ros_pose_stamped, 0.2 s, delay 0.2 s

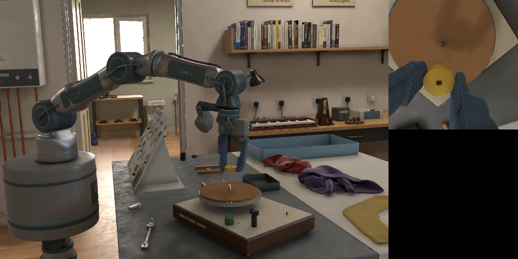R 587 -467 153, -7 5 -100, -85 52 9, 36. Base. Camera 309 -1601 460, 16 97 -16, 99 -17 -3
pose: {position: {x: 0.5871, y: -0.4670, z: 0.1529}, orientation: {x: 0.488, y: -0.872, z: -0.040, w: 0.016}}
gripper: {position: 0.0356}
base: {forward: 0.0000, left: 0.0000, turn_left: 0.000}

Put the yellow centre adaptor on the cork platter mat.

pose: {position: {x: 0.5841, y: -0.4822, z: 0.1321}, orientation: {x: 0.500, y: -0.865, z: -0.036, w: 0.017}}
gripper: {position: 0.0318}
base: {forward: 0.0000, left: 0.0001, turn_left: 0.000}
